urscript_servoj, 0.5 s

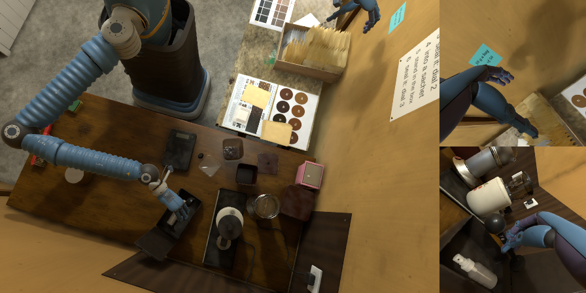R joints 98 118 -100 121 17 -39 58, 465 -849 832, 31 -47 -82, 85 -25 47, 3, tips 15 31 144, 23 49 142, 5 50 142, -11 48 137. L joints 100 13 -53 77 49 -104 47, 874 -13 1158, 0 0 -100, -100 0 0, 116, tips 15 27 139, 23 -111 142, 6 -111 142, -11 -112 137. Torso joints 228. Camera 600 -772 1982, -5 22 -97, 96 28 1
servoj([1.7068, 2.0566, -1.7524, 2.1105, 0.2954, -0.6738, 1.0123]) # right
rq_move(249) # right
set_thumb([0.015, 0.031, 0.144]) # right
set_index([0.023, 0.049, 0.142]) # right
set_middle([0.005, 0.050, 0.142]) # right
set_ring([-0.011, 0.048, 0.137]) # right
servoj([1.7527, 0.2235, -0.9316, 1.3430, 0.8526, -1.8155, 0.8267]) # left
rq_move(0) # left
set_thumb([0.015, 0.027, 0.139]) # left
set_index([0.023, -0.111, 0.142]) # left
set_middle([0.006, -0.111, 0.142]) # left
set_ring([-0.011, -0.112, 0.137]) # left
set_torso([0.228])

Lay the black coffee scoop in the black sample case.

servoj([1.7806, 2.0696, -1.8821, 2.0628, 0.1429, -0.5717, 1.1108]) # right
rq_move(255) # right
set_thumb([0.017, 0.050, 0.142]) # right
set_index([0.021, 0.038, 0.137]) # right
set_middle([0.005, 0.042, 0.139]) # right
set_ring([-0.010, 0.047, 0.136]) # right
